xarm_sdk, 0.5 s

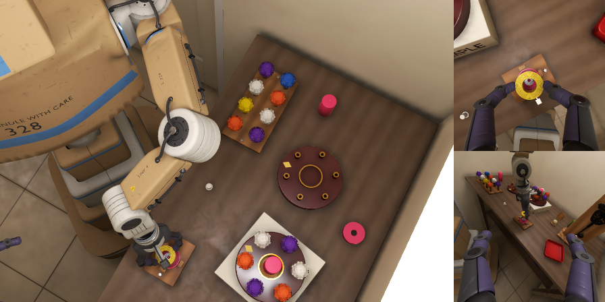R 361 -211 285, 29 83 -48, 95 -20 23, 126, tips 0 -74 146, 0 74 147. L 441 67 86, 29 4 -96, 13 -99 0, 43, tips 0 30 146, 0 -29 146. Base. Camera 608 156 1422, -24 12 -96, 46 89 0
right.set_servo_cartesian([360.9, -210.6, 284.7, 154.6, -57.9, 100.2])
right.set_gripper_position(850)
right.move_thumb(0.0, -74.4, 146.1)
right.move_index(0.0, 73.6, 146.7)
left.set_servo_cartesian([440.5, 66.7, 86.0, -179.7, -16.8, 7.2])
left.set_gripper_position(289)
left.move_thumb(0.0, 30.2, 145.8)
left.move_index(0.0, -29.3, 146.4)
base.move(0.0, 0.0, 0.0)

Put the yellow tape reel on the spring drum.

right.set_servo_cartesian([360.9, -210.3, 284.8, 154.5, -57.8, 100.3])
left.set_servo_cartesian([441.2, 67.9, 70.4, -180.0, -17.1, 7.3])
left.set_gripper_position(191)
left.move_thumb(0.0, 19.4, 143.0)
left.move_index(0.0, -13.0, 142.5)
